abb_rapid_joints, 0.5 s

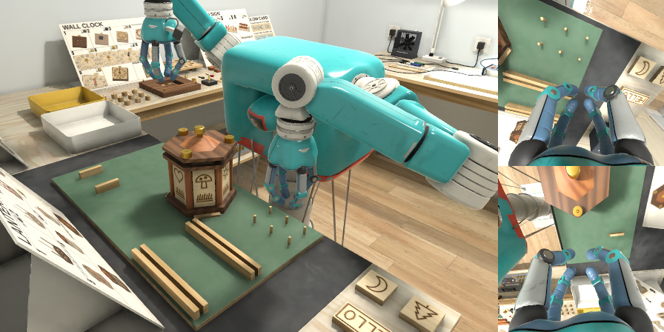R joints 142 52 -100 99 138 -86 117, 380 -101 287, 0 -1 -100, 63 -78 0, 28, tips 0 -21 123, 20 0 123, 0 20 123, -21 0 123. L joints 68 72 -34 121 -77 111 -138, 381 298 147, -1 0 -100, -91 40 1, 17, tips 0 15 123, 15 0 123, 0 -15 123, -15 0 123. Torso joints 320. Base. Camera 836 662 524, -61 -63 -48, -73 68 2
T_ROB_R: MoveAbsJ [142.1,51.9,-100.4,98.5,137.8,-86.0,117.4], vmax, fine, tool0;
T_ROB_R: g_MoveTo 27.7;
T_ROB_R: Set_thumb [0.0,-20.7,123.2];
T_ROB_R: Set_index [19.9,0.0,122.9];
T_ROB_R: Set_middle [0.0,20.5,122.9];
T_ROB_R: Set_ring [-20.7,0.0,122.7];
T_ROB_L: MoveAbsJ [67.8,72.1,-34.1,121.3,-77.0,111.1,-138.0], vmax, fine, tool0;
T_ROB_L: g_MoveTo 17.0;
T_ROB_L: Set_thumb [0.0,15.3,123.0];
T_ROB_L: Set_index [15.0,0.0,123.2];
T_ROB_L: Set_middle [0.0,-15.1,123.1];
T_ROB_L: Set_ring [-15.0,0.0,123.0];
Set_torso [320.2];
Set_base [0.0,0.0,0.0];

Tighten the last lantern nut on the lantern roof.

Stop;
